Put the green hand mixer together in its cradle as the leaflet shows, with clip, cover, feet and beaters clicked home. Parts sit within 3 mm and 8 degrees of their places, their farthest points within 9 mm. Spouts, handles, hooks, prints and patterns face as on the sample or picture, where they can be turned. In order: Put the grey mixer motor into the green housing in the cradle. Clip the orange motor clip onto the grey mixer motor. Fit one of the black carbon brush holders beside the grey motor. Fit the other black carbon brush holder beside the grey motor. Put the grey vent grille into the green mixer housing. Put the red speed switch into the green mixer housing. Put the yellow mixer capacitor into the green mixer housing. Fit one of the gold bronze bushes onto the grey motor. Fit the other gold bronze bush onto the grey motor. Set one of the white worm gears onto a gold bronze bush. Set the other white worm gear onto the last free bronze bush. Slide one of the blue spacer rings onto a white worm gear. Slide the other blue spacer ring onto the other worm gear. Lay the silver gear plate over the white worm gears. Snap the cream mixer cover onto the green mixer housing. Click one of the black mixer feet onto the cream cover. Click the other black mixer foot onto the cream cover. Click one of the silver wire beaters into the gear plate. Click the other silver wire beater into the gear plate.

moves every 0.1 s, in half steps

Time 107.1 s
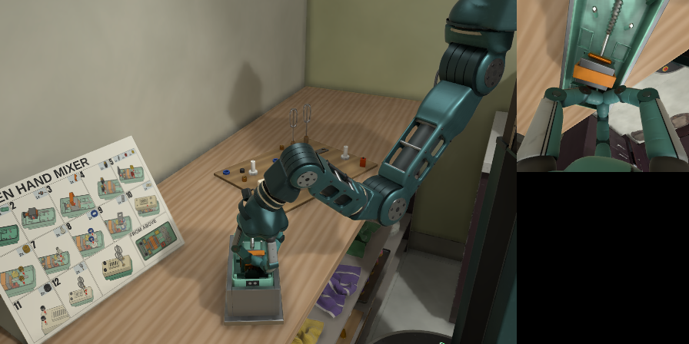C526 R501649444500600500599500484000t500492636i507504637m494504637e565627471

R500486500t500498499i500500498m500500498
R500480500t500491500i508504499m492505499
R498478504500502500500t500487501i512507499m487507499
R497478514500506500500t500489500
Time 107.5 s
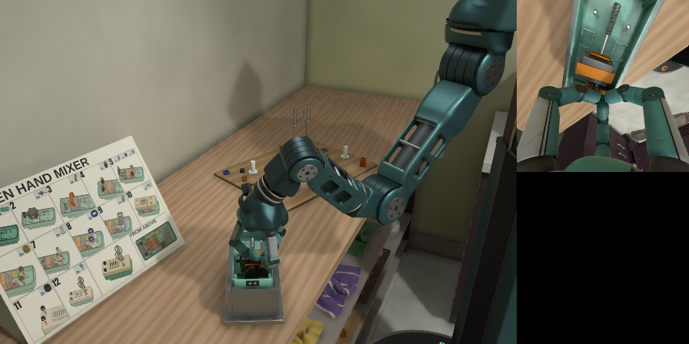C526 R501645444500600500599500483012t500484636i512507636m488507636e564626470

R489482549500516500500t500494500
R481488585500526500500
R481492607500534500500
R483494613502536500500
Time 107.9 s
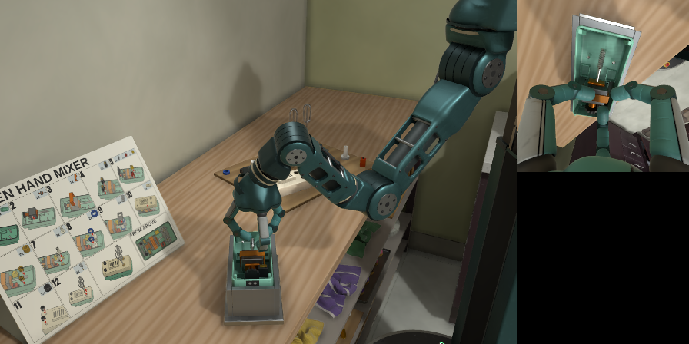C526 R499642456500600500596500470027t500478636i519511636m481511636e561626476

R489496611502536500500
R495496611500538500500
R499496608500538500500
R499498608500538498500
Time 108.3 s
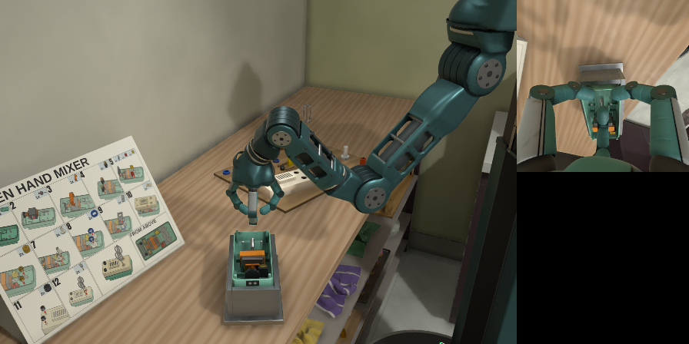C526 R497641482500600500582500443027t500478636i519511636m481511636e559627486

R501500608502538498500
R503500606502538500500
R505500604500536500500
R505500602500536500500
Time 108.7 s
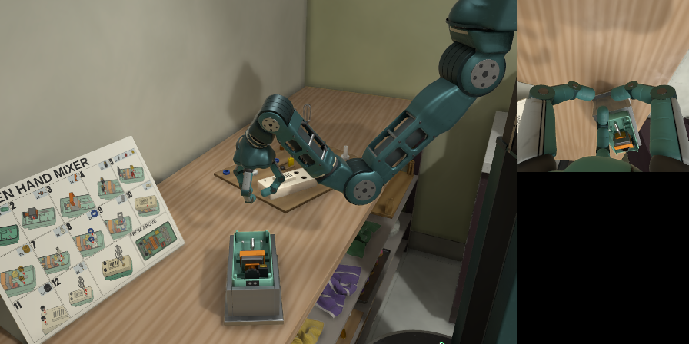C526 R497641504500600499564499423027t500478636i519511636m481511636e557628496

R507500604500538500500
R509502604502538500500
R513502601502538500500
R515502601502538500500
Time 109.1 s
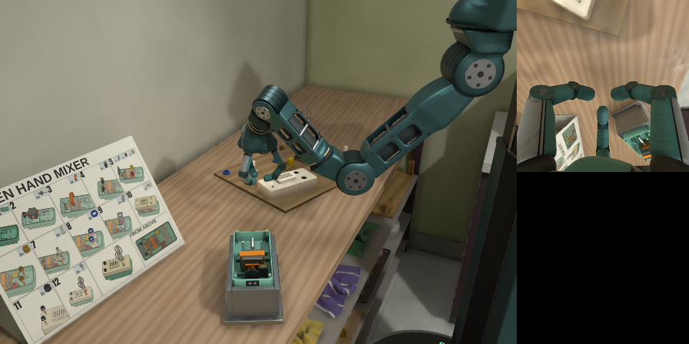C526 R499642526500600499540499409027t500478636i519511636m481511636e556627506

R517504601500538500500
R521504601500538500500
R525504601502538500500
R528506598502538500500
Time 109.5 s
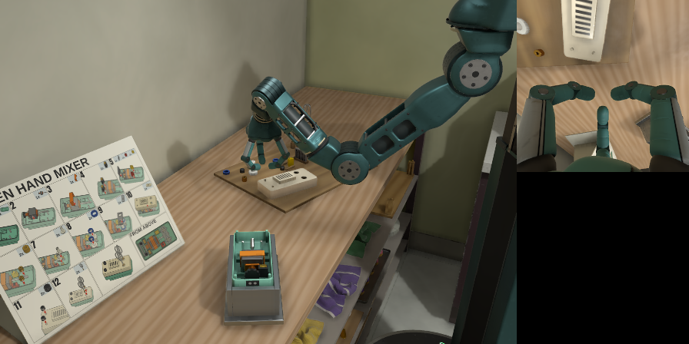C526 R503642547500600499514499401027t500478636i519511636m481511636e556625517

R532508598500538500500
R534506598500538500500
R534506600502538500500
R536508600502538500500
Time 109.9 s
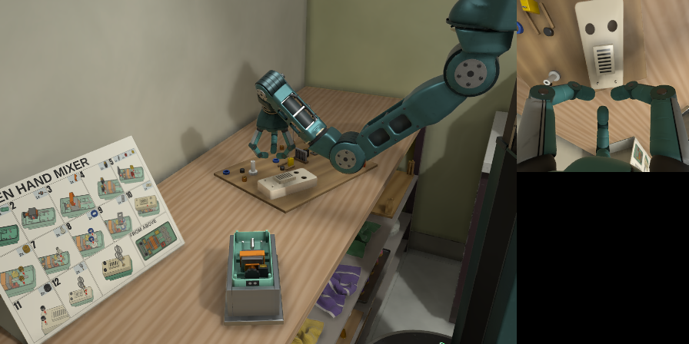C526 R510644567500600499486499401027t500478636i519511636m481511636e558623528

R537510602500536500500
R537508602500536500500
R541510602502538500500
R543510601502536500500
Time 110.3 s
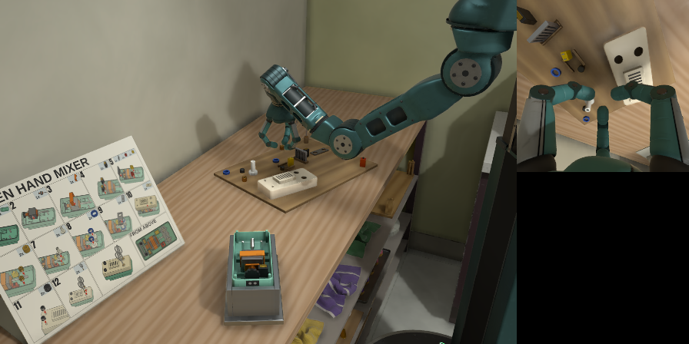C526 R517646586500600499464499407027t500478636i519511636m481511636e559619540

R545510601502536500500
R548512599502536500500
R552514595502536500500
R558514592500534500500
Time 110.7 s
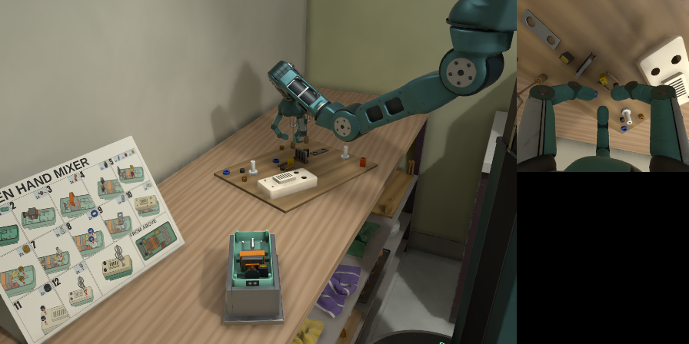C526 R528649609500600500438500422027t500478636i519511636m481511636e562611552

R564514588500534500500
R565518578502532500500
R545526549502520500500
R521532521502510500500
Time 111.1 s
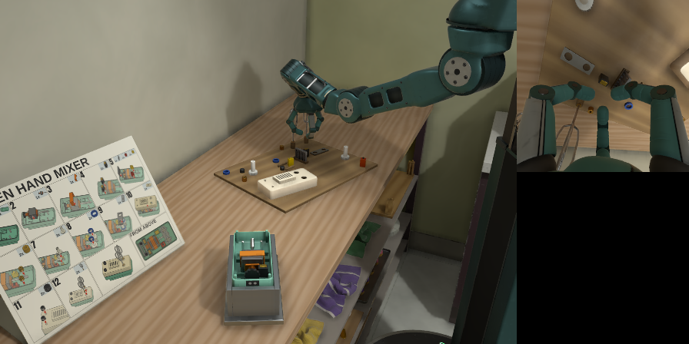C526 R540653625500600499423499436027t500478636i519511636m481511636e567603562

R504532504
R500526500
R500516498
hold
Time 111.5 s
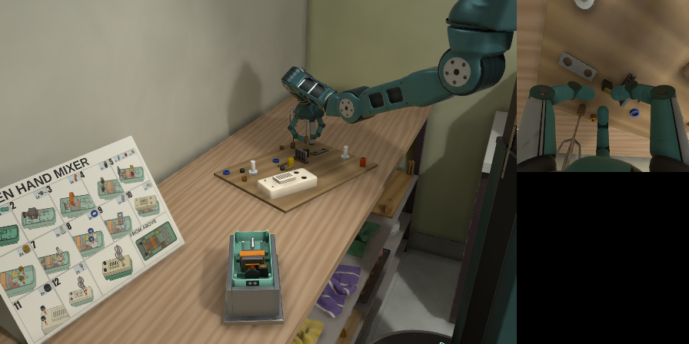C526 R541658626500600500422500438027t500478636i519511636m481511636e568604562

R500500500
hold
R500502500
R500512500
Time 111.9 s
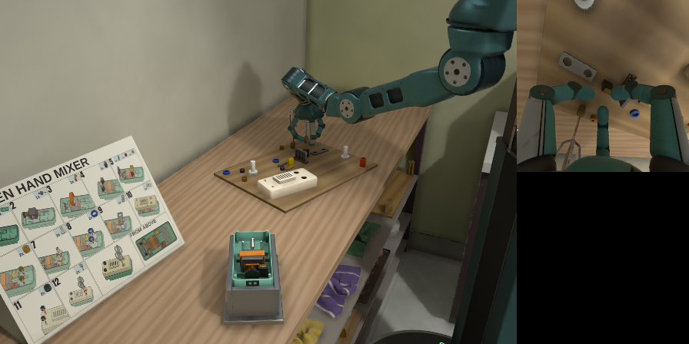C526 R541658626500600500422500438027t500478636i519511636m481511636e568604562

R500526500500498500500
R500532500
R500530500t500504500i498499500m502499500
R500518500t500506500i493496500m507496500
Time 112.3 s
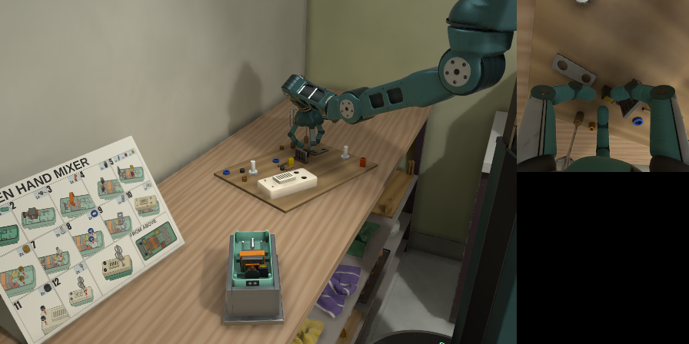C526 R541664626500600500422500437026t500479636i519511636m481511636e568604562

R500510498i496498500m509495500
Rt500504500i496497500m504498500
Rt500504500i496497500m504498500
Ri499500500m501500500
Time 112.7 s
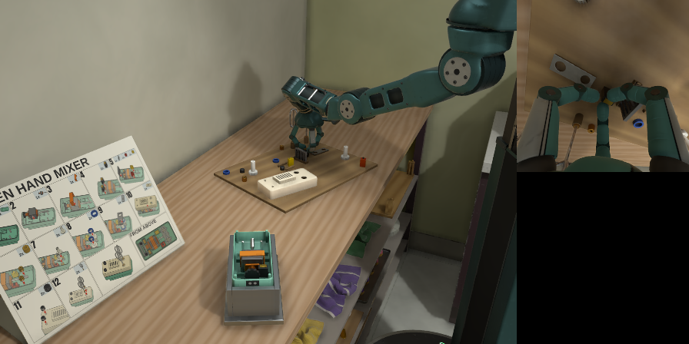C526 R541665626500600500422500437014t500485637i514508637m487507637e568605562

Rt500499499i498499498m502499498
Rt500500498i496498496m505497496
R500498500t500502497i493496495m507496495
R500486500
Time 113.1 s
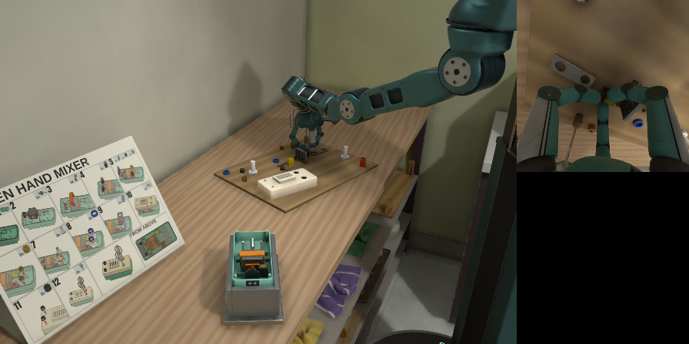C526 R541665626500600500422500437012t500487634i514508637m488507636e568605562

R500474500m507496495
R500466500
R500468500
R500480500
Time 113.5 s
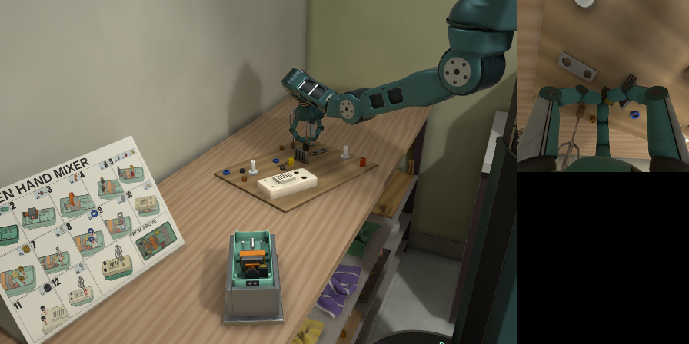C526 R541659626500600500423500437011t500488633i514508637m488507636e568605562

R500492500
hold
hold
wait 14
R504500494500492500500
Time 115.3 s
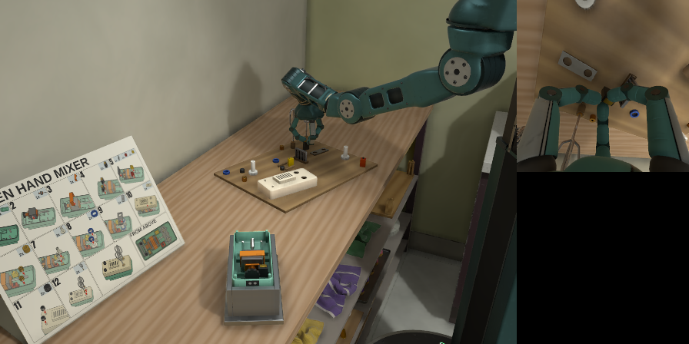C526 R541658626500600500422500437011t500488633i514508637m488507636e568604562

R505500488500482500500
R507500484500474500500
R509500479500468500500
R511500477500464498500
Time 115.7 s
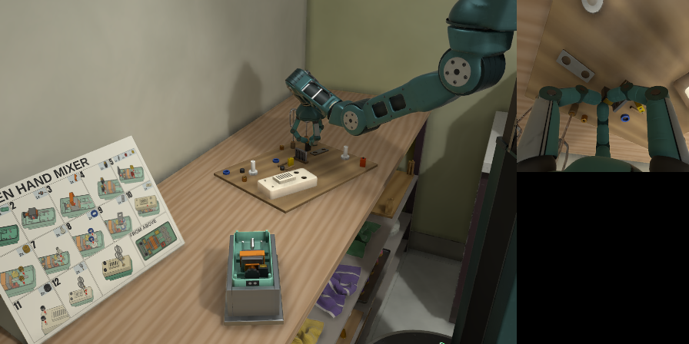C526 R542658623500600500432500427011t500488633i514508637m488507636e571613558

R511500477500464498500
R509500477500466500500
R509500477500466500500
R511500477498466500500
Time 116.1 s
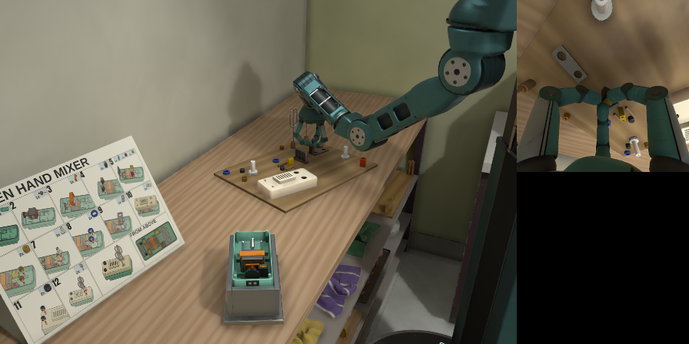C526 R544658618501600501456501410011t500488633i514508637m488507636e575622552

R511500479498466500500
R511500479500464500500
R509500479500464500500
R509502477500466500500
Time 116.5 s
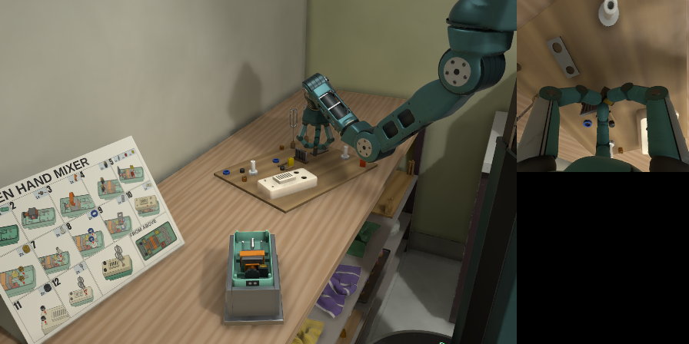C526 R546658614501600500477500403011t500488633i514508637m488507636e579628548

R509502477500466500500
R509508479500468500500
R509514483498472500500
R507520488498482500500
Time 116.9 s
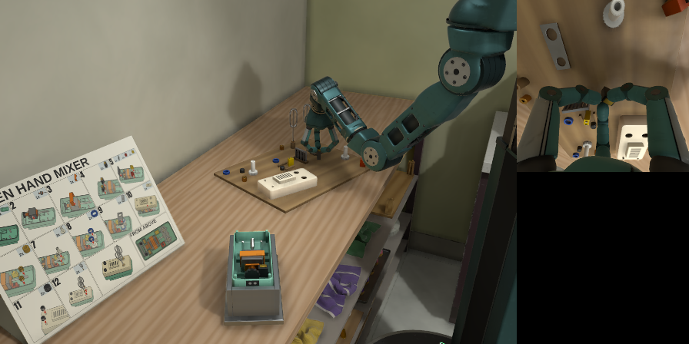C526 R548660609501600500503500400011t500488633i514508637m488507636e583632544

R503522492500490500500
R500524496
R498522500500498500500i493496495
R500514500t500497501i496498497m503498497
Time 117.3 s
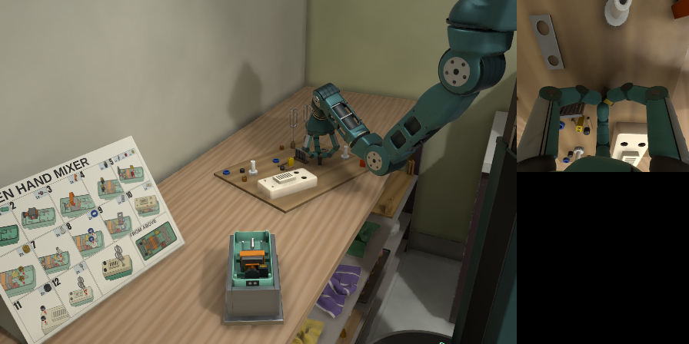C526 R548665608501600500508500400011t500488633i514508637m488507636e585634542

Rt500490502i503502498m496503499
Rt500487503i508505500m490506500
Rt500489502i509505501m489506501
Ri507504501m493504501
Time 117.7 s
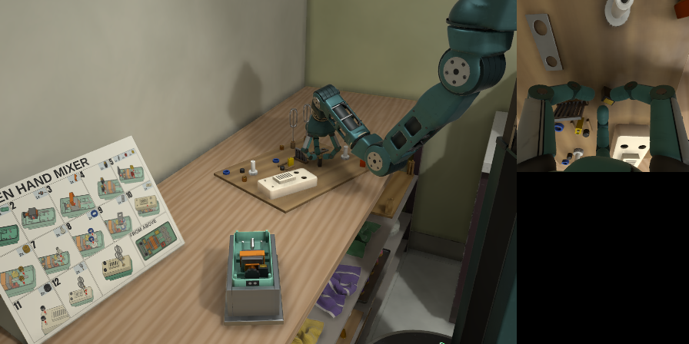C526 R549665608501600500508500400030t500476636i520511636m480511636e585634542

Ri503502500
hold
hold
hold
R500500498500510498500
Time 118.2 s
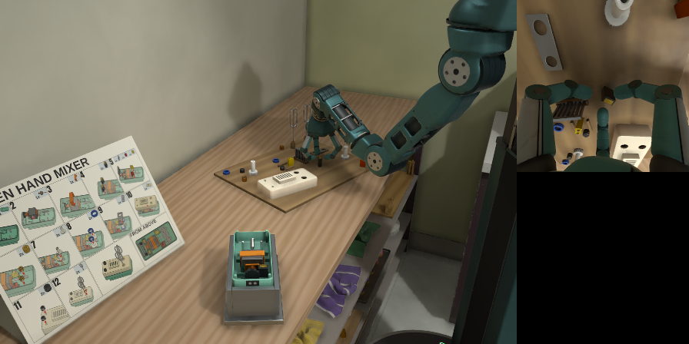C526 R549665608501600500507500400036t500474636i523513636m478513636e585634542

R500498494498520498500
R497496492498528496500
R497496492498534494500
R497496492498536494500
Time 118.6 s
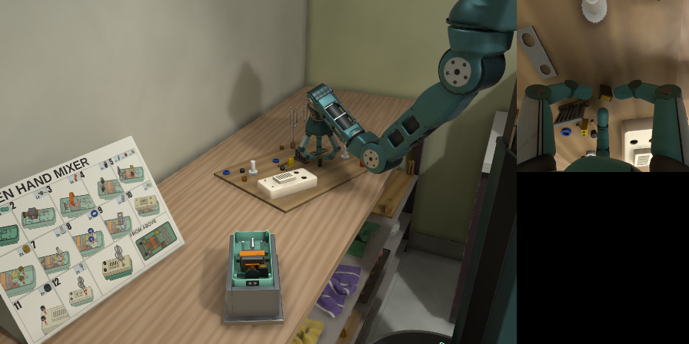C526 R548665607504600498486498401036t500474636i523513636m478513636e582633542

R495498492498532494500
R490504495500522496500
R486506497500512498500
R490506499
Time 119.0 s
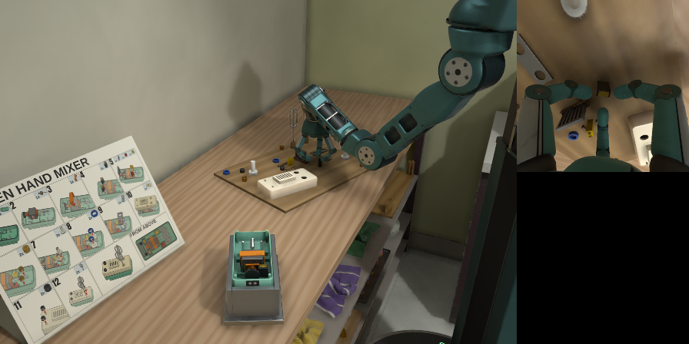C526 R546666606505600496472498404036t500474636i523513636m478513636e579630543

hold
hold
Rt500504500i498499500m502499500
Rt500506500i493496500m504497500
Rt500506500i492495500
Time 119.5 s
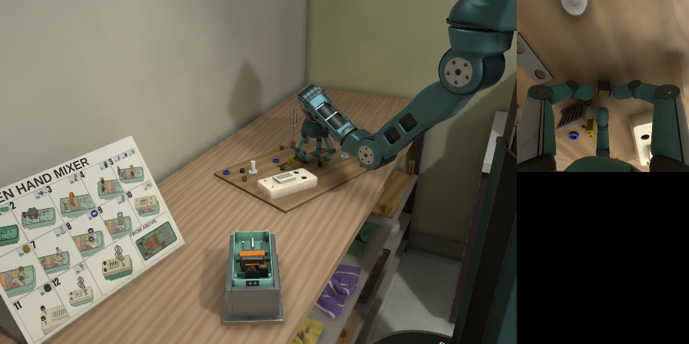C526 R546666606505600496472498404033t500476637i522513636m478513636e579630544

Rt500504500i496498500m504497500
Rt500503500i496498500m504497500
Rt500498500i499500500m502499500
Rt500500498i496498497m502499498
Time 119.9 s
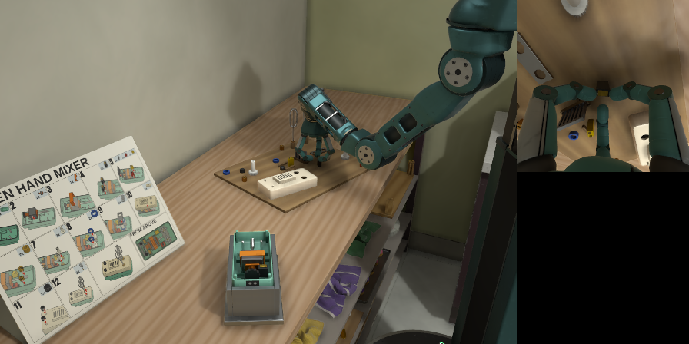C526 R546666606505600496472498404022t500480637i517510637m484509637e579630544

Rt500502497i494496495m504498496
R500498500t500504497i493496495m505497496
R500486500
R500472500t500506497i493496496m503498499
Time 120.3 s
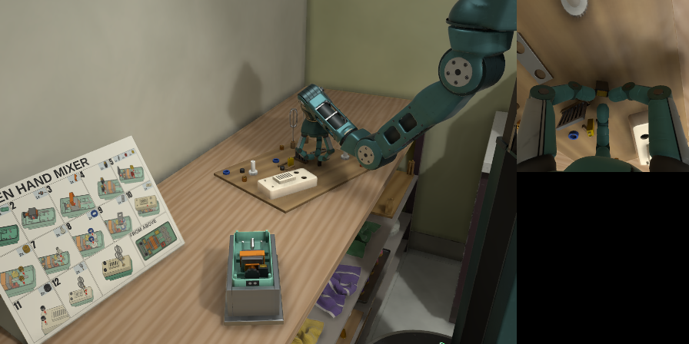C526 R546665606505600496472498404019t500479636i516509636m488507633e578630544

R500466500
R500468498
R500480500
hold
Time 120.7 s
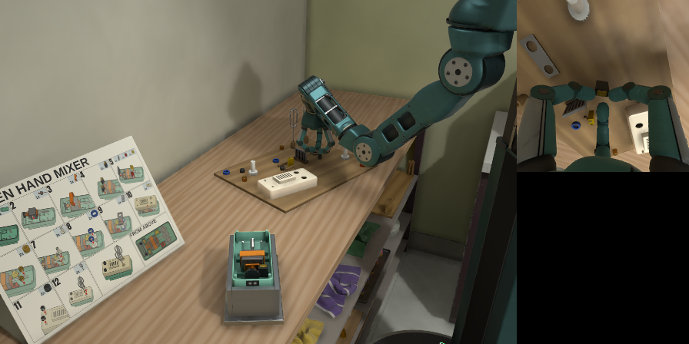C526 R546659606505600497472498404018t500479636i516509636m490506632e577628545

R500500500
hold
R500498500
R500488500
R498478500
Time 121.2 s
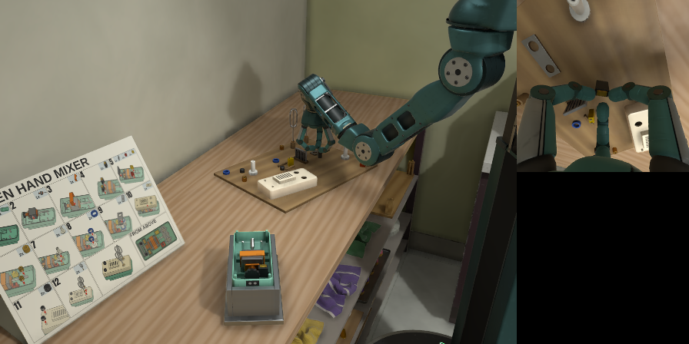C526 R546657606505600497472498404018t500479636i516509636m490506632e577628545

R496468496
R489466487500496498500
R467466460500486500500
R443470431500478500500
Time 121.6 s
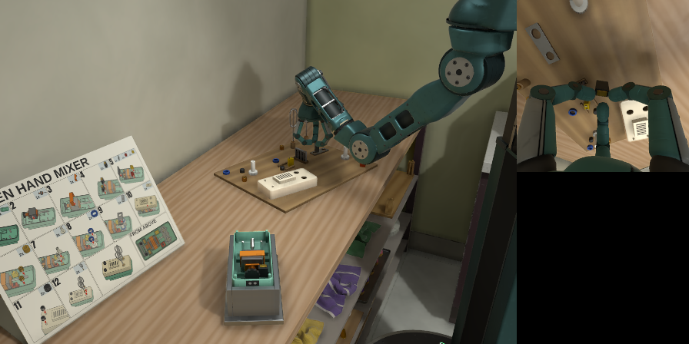C526 R542650600505600497478498402018t500479636i516509636m490506632e574627545

R434474412500474500500
R436478406500472500500
R442480406500470502500
R444482405498470502500
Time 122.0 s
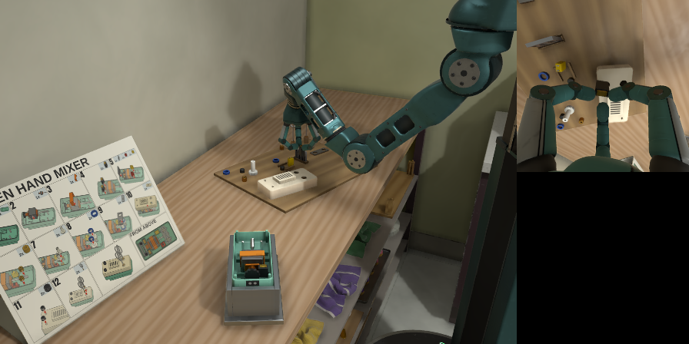C526 R528646581505600499499499400018t500479636i516509636m490506632e568628536

R444482403498472502500
R444484403498472500500
R442486404500470500500
R442486404500470500500
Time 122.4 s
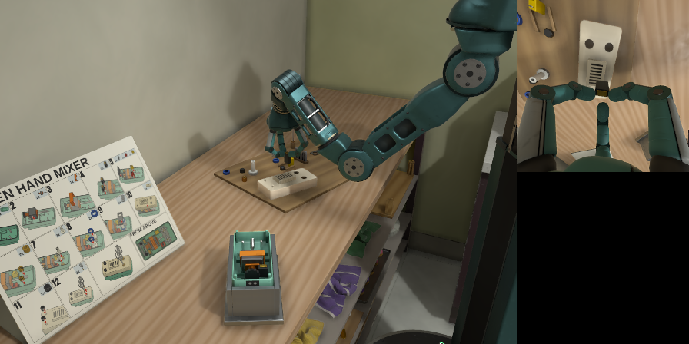C526 R516643561505600500520499402018t500479636i516509636m490506632e563629526

R444486403500470502500
R446486403498470502500
R448486401498470500500
R451488399500470500500
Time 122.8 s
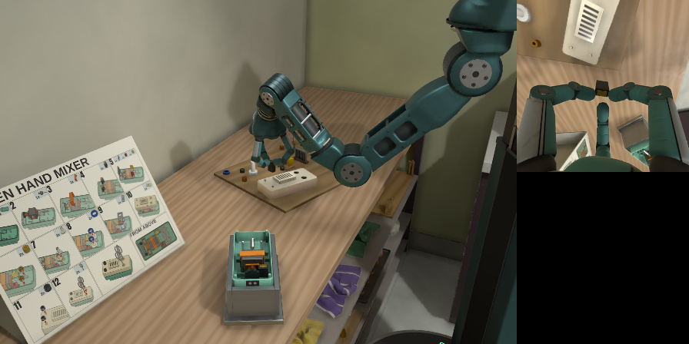C526 R505640540505600501540499408018t500479636i516509636m490506632e557627515

R457490397500472500500
R463490394500472502500i494495496
R469490392498472502500
R475492389498470500500
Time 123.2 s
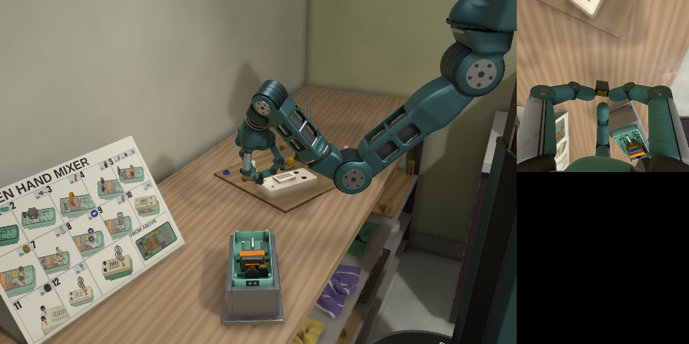C526 R498638518504600502558499419018t500479636i516509636m490506632e554625504

R479492389500470500500
R479494389500472500500
R481494389500472500500
R481496389500472500500
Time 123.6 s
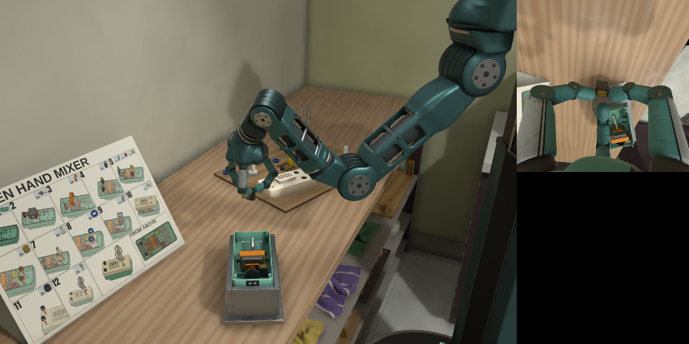C526 R494636495504600504574500433018t500479636i516509636m490506632e553623492

R483496389500474500500
R483496389500474500500t500506496i494495497
R485498389500476500500
R489500388500476500500
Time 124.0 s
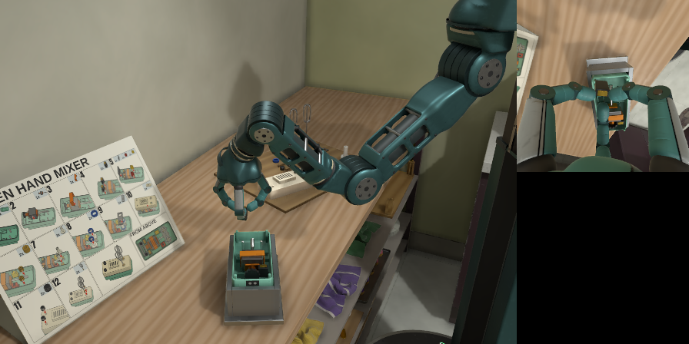C526 R490636471504600505585500447018t500479636i516509637m490506632e552619480

R493500388500476500500i493495495
R497500388500476500500
R503502388498476500500
R509506395498478500500
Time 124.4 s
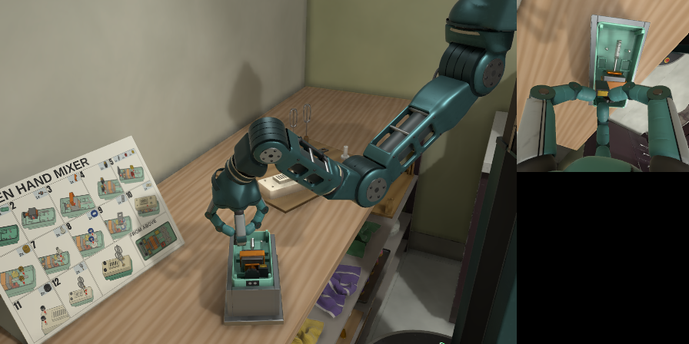C526 R490636448503600506593499463017t500479636i516509637m490506632e553613468

R509514427498486500500
R506520466500492500500
R501520490
R500518500498500500500
